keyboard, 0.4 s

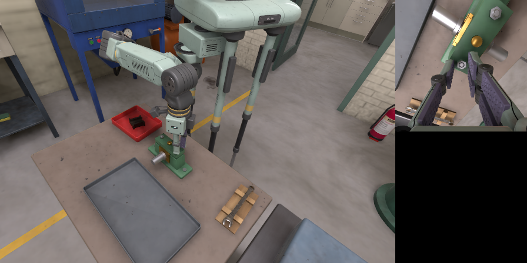R -23 508 462, 0 100 0, 21 0 98, 21. Base. Camera 620, 6 69 73, 100 -8 0

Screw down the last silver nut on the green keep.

> a3 r4 q24
